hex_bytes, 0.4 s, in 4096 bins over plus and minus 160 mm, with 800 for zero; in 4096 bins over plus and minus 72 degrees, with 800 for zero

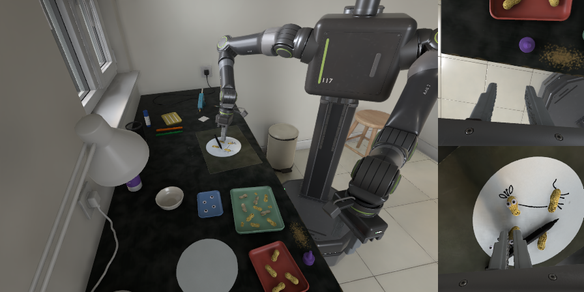R -9 609 943, -15 98 -15, -26 -19 -95, 6. L 282 529 328, -6 100 -4, -25 2 97, 39. Camera 632, -3 57 82, 100 5 0

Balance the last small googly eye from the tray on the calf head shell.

80680181C800800800EF6800800800800800800A5C
